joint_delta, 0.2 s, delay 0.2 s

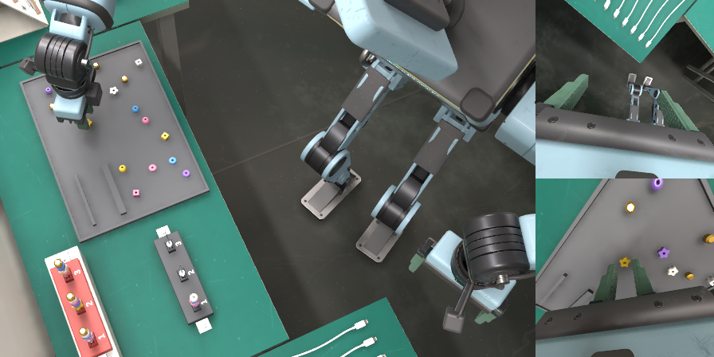R joints 138 64 -120 92 -83 75 -98, 523 -439 840, 1 0 -100, -84 -55 -1, 25. L joints 7 132 40 114 128 -82 45, 426 284 1056, 0 0 -100, 0 -100 0, 110. Torso joints 352. Base. Camera 833 216 2099, -32 -22 -92, -64 76 4

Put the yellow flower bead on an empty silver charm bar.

R477496498495492479496500 B500500500
